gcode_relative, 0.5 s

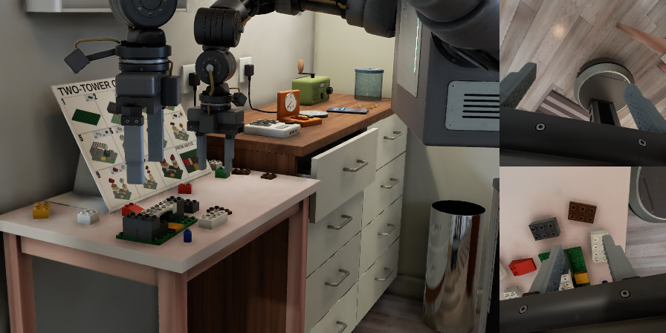R 487 -200 110, 1 0 -100, -95 30 -1, 48. L 516 320 238, 0 0 -100, 0 -100 0, 110. Base. Camera 327 1155 441, 6 -97 -24, -100 -7 1

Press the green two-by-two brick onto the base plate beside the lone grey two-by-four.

T1 G91 G1 X-44.4 Y-110.1 Z-16.0 A0.0 B-0.2 C1.2 S48.3
